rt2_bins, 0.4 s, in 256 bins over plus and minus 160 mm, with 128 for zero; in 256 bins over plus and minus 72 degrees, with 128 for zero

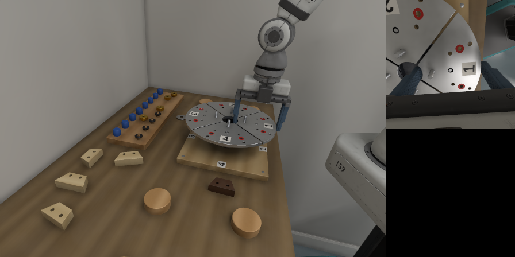R 339 -181 100, 0 0 -100, -95 32 0, 105. Base. Camera 575 338 388, -10 -86 -51, -99 9 6

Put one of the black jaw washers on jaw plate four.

0 128 128 131 128 128 128 0 128 128 128
